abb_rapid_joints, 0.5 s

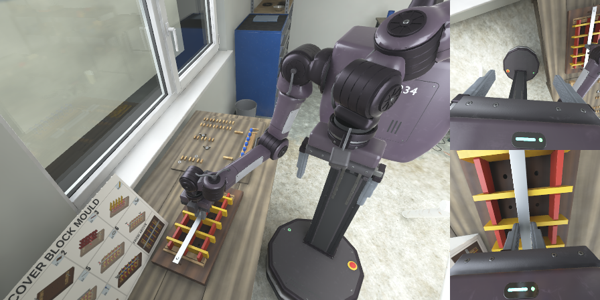R joints 4 8 11 88 64 -98 90, 411 -404 78, 0 0 -100, -25 97 0, 20. L joints 159 4 -126 110 -34 55 -157, 375 -24 479, 0 0 -100, 0 -100 0, 110. Torso joints 855. Base. Camera 735 6 854, -58 -47 -66, -60 80 -5
T_ROB_R: MoveAbsJ [4.0,8.1,11.4,87.9,64.1,-97.9,89.6], vmax, fine, tool0;
T_ROB_R: g_MoveTo 19.6;
T_ROB_L: MoveAbsJ [159.1,3.7,-125.8,110.4,-34.5,54.8,-157.4], vmax, fine, tool0;
T_ROB_L: g_MoveTo 110.0;
Set_torso [854.6];
Set_base [0.0,0.0,0.0];

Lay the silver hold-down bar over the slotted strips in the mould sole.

T_ROB_R: MoveAbsJ [4.6,6.7,12.6,86.7,63.7,-96.2,88.8], vmax, fine, tool0;
T_ROB_R: g_MoveTo 29.6;
T_ROB_L: MoveAbsJ [159.0,3.5,-125.8,110.2,-34.5,54.9,-157.4], vmax, fine, tool0;
Set_base [0.1,0.1,0.0];
